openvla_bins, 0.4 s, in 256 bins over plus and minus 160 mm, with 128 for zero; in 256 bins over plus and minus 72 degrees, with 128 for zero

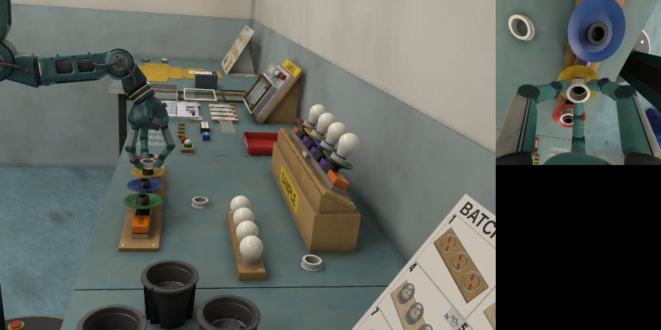R -248 -10 1226, -7 94 34, -99 -11 10, 35, tips 0 -26 152, 22 13 152, -22 13 152. Base. Camera 1318, 7 -94 -34

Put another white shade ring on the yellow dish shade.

127 138 132 127 138 131 34 128 128 128 128 128 128 128 128 128 128 128 128
